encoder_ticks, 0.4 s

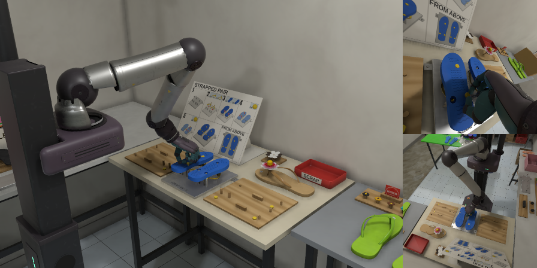R joints 21 80 39 108 51 -66 -34, 496 37 55, 0 1 -100, 77 -64 0, 2, tips 18 33 106, 19 55 109, 7 44 65, -10 42 58, -22 41 53. Torso joints 869. Base. Camera -463 -1082 800, 63 68 -38, 73 -69 -3
2287,2958,2495,3282,2623,1295,1667,2,18,33,106,19,55,109,7,44,65,-10,42,58,-22,41,53,869,0,0,2048

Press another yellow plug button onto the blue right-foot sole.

2283,2966,2491,3276,2618,1296,1670,0,17,34,105,20,50,106,7,44,65,-10,42,58,-21,41,53,869,0,0,2048
